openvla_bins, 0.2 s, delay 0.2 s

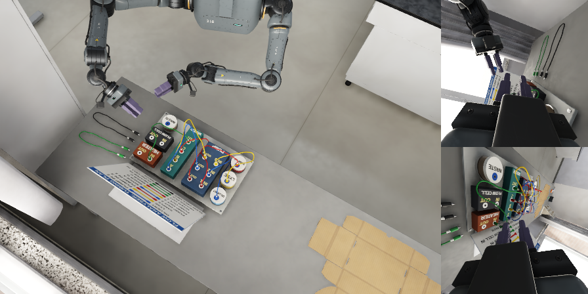R -346 -145 1461, 69 62 37, 68 -38 -63, 21. L -279 -242 1567, -78 55 -29, -12 32 94, 20. Base. Camera 2249, 4 -42 -91

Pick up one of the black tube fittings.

109 133 154 85 88 104 57 113 136 128 123 133 126 54 128 128 128
